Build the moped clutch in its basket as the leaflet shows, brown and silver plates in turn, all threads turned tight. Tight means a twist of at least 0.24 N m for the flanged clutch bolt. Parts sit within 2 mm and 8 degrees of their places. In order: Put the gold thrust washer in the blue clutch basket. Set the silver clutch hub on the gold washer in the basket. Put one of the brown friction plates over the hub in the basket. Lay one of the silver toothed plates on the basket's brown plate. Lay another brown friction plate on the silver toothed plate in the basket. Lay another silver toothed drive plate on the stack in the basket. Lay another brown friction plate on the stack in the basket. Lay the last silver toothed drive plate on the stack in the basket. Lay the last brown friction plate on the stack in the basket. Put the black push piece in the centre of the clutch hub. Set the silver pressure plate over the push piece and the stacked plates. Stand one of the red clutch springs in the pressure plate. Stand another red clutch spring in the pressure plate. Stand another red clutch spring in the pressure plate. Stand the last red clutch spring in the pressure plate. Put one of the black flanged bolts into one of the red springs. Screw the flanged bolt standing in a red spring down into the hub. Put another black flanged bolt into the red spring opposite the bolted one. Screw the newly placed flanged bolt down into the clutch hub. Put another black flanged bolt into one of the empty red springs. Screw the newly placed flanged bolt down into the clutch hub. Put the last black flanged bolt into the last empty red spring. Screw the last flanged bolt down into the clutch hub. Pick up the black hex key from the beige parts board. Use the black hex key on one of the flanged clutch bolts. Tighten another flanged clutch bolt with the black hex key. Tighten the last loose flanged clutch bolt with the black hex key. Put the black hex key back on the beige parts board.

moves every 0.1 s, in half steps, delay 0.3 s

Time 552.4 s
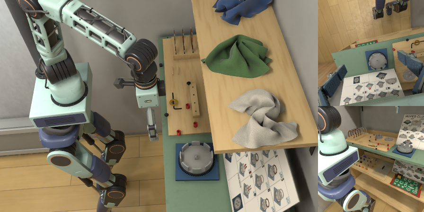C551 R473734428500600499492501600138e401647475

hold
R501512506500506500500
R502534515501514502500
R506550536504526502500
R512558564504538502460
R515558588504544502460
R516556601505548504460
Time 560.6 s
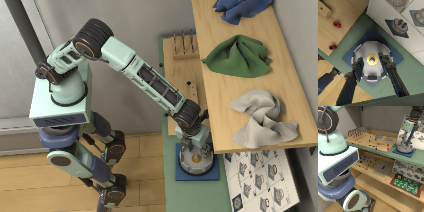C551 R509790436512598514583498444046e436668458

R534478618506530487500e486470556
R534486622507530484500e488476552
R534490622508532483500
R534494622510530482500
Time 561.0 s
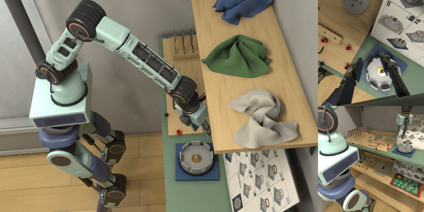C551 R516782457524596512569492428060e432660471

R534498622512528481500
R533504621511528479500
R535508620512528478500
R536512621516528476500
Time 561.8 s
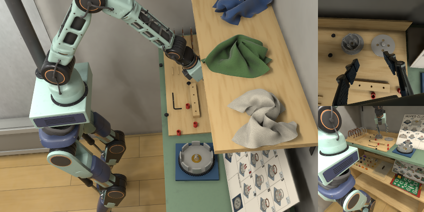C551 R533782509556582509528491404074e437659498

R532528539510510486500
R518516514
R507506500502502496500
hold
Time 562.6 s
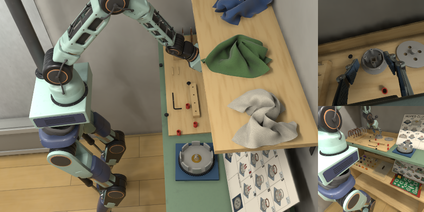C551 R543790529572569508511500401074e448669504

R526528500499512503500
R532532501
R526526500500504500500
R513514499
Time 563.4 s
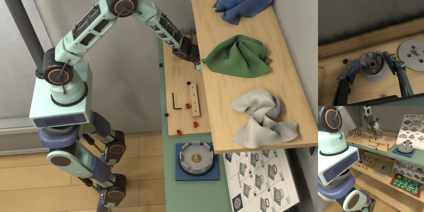C551 R550796528571570503505500400074e453675508

R500500500
hold
hold
hold
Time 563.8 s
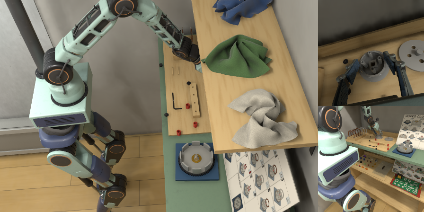C551 R550796528572570503505500400068e453675508

hold
hold
hold
R500474496490492499500
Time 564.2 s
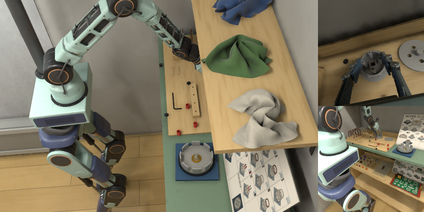C551 R550796528572570503505500400058e453675508

R497444488477480498500
R489420467454464494500
R477416444434450492500
R468422426421442491500
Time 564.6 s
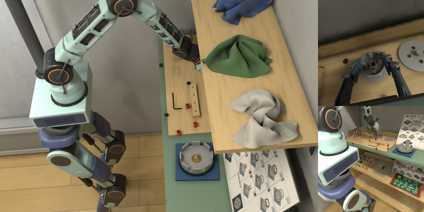C551 R550793528571570503509495401057e449671510

R461432411414438490500e431454515
R455448406410436495500
R450458406407438499500
R450468406408440504500
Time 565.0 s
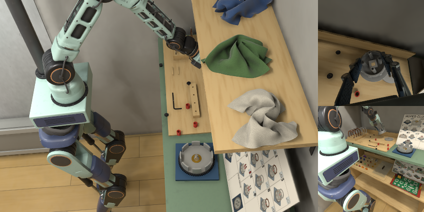C551 R544776515575566496542448426057e435660514

R451474410408440508500
R451482410407440514500
R451488410407440518500
R455494413410438521500
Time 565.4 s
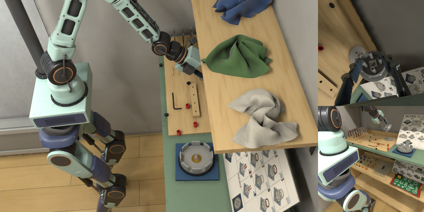C551 R532768495577562488563422499057e424654515

R457498413411438528500e491500515
R460504417413440531500e498504520
R464506424417440533500e506508520
R467512424418440539500e513512520
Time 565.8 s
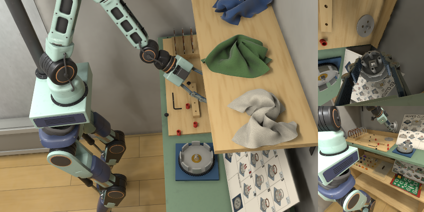C551 R521765477575564480555458572057e420652515

R470514427421440543500
R475518433427442546500
R479520437429442549500
R482522441434444553500
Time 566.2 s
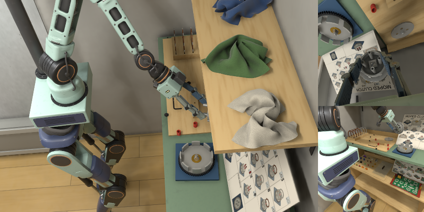C551 R513767460566570472516524596057e422654518

R486522447441446556500
R491520456450454552500
R497516462457460548500
R500516467459462554500e533510446
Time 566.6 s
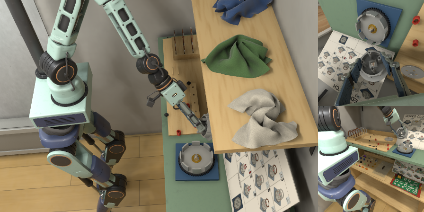C551 R508772447550577460459562568057e427656514

R501522471457462563500e550528471
R501526476458466572500e566544485
R505524478462472571500
R503520486469478564500
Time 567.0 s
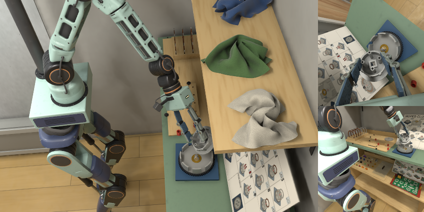C551 R507777439530579446419551529057e435658501

R502516492477486550500
R501506497486492527500
hold
hold
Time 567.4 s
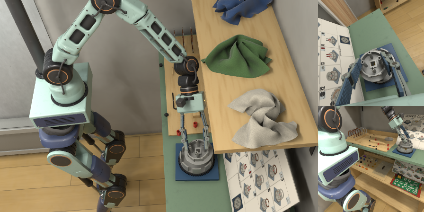C551 R508782434502572431400507504057e449670500

hold
R500500500
R498506501
R499516503
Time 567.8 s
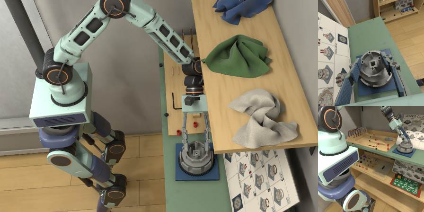C551 R508783434499570428400500502057e450671501

R499522506
R500524507
R499520506
R500514500
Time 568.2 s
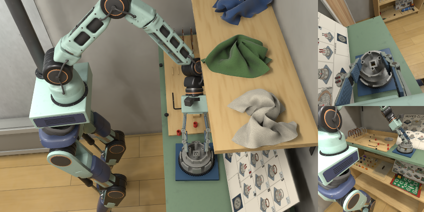C551 R508785435498570428400500502057e452672501

R500506500
hold
hold
hold
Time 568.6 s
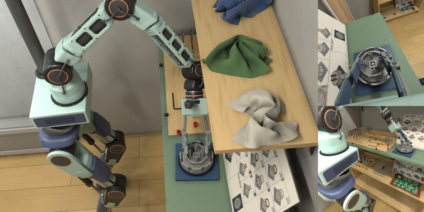C551 R508789435498570428400500502057e453674502

R500508500
R500516500500500500510
R500512500500500500508
hold
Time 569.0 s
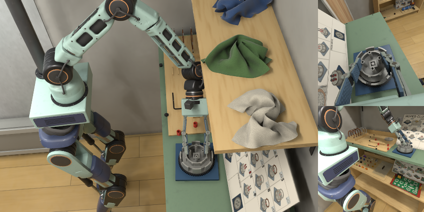C551 R508790436499570428400500502057e454675502

hold
hold
R500502500
hold
hold
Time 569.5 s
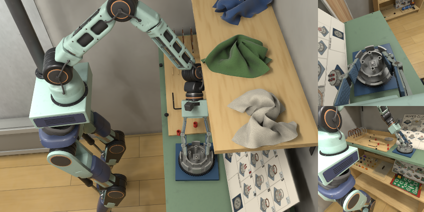C551 R508791435499570428400500502066e454676502

hold
R500478500
R499458506502502496500
R492464529505502485500
R488482557507502477500
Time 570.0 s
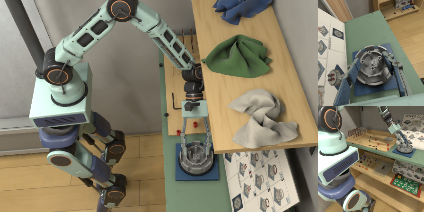C551 R508791435498570428400500502066e454675502

R485490592506502468500
R482488615504504462540
R481480628506506461540
R484476628507506462540
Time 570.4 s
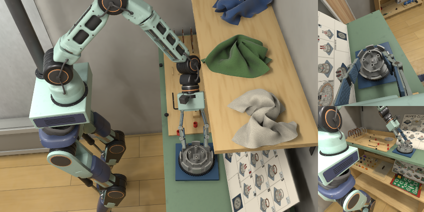C551 R506785444507572431401513503066e445666508

R485472627508506464540
R487470626510508468538
R489468625514508470500
R491466624518508472500
